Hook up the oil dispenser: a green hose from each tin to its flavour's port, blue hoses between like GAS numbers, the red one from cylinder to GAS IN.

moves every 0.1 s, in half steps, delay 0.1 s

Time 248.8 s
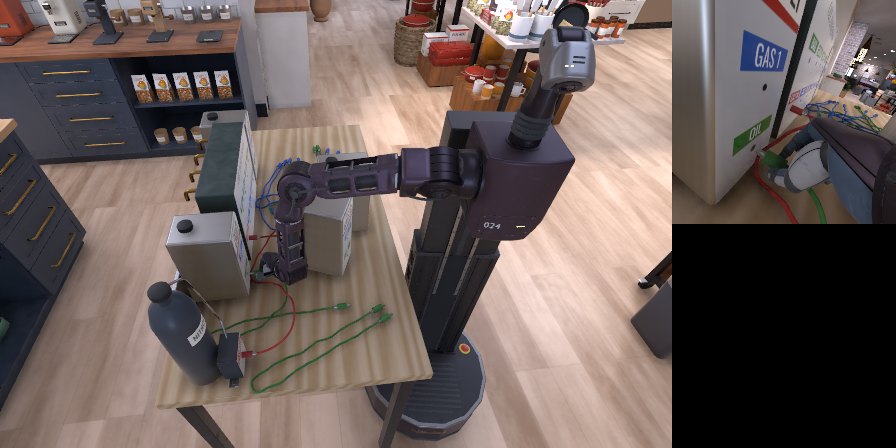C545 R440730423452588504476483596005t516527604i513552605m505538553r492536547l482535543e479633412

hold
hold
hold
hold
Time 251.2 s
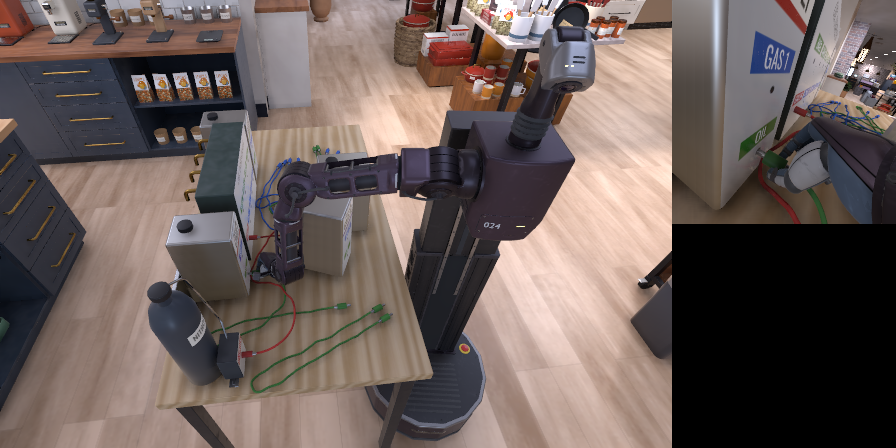C545 R438731423453588503476483596005t515527604i513551605m505538553r492536547l482535543e479634412

R491498498
R489498498t499515495i502485495
R489498498t500518493i503482493
R491498498t502521491i504479491
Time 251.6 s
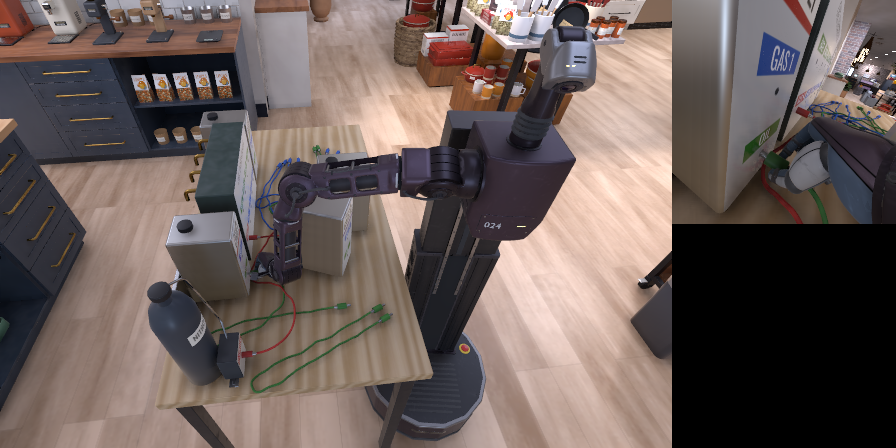C545 R437731423453588503476484596005t513527604i513552605m505538553r492536547l482535543e479634413

Rt504524490i505477489
Rt505526488i505474487
Rt505528487i506472485
hold
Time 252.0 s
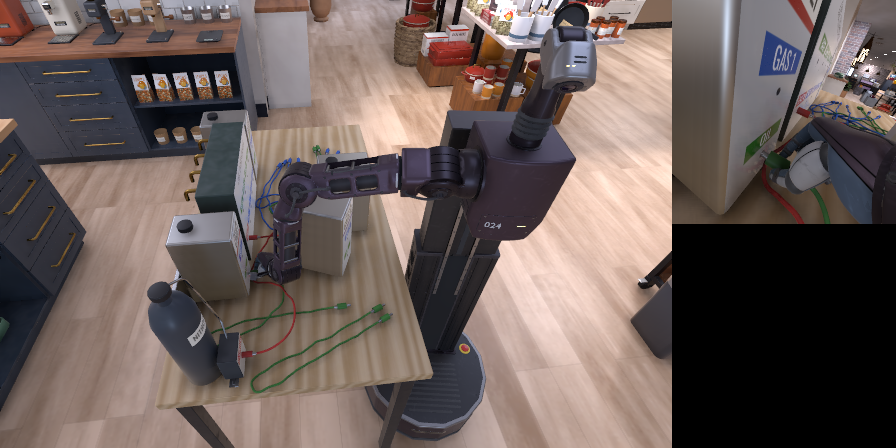C545 R437731423453588503476484596004t513528604i513551605m505538553r492536547l482535543e479634413

Rt506528487
R497494494
R502492491
R500492490
